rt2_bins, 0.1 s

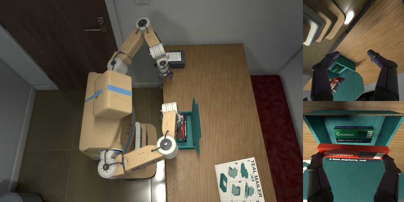R 416 7 135, 33 0 -94, 2 100 0, 126, tips 0 -81 142, 0 80 142. L 319 297 168, 15 -15 -98, 71 71 0, 72, tips 0 45 146, 0 -44 147. Base. Camera 256 -403 1501, -2 39 -92, 100 0 -3

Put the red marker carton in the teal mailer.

0 128 128 127 128 128 128 0 128 128 128 128 128 128 128 128 127 128 128 128 109 128 128 128 128 128 128 128 128 128
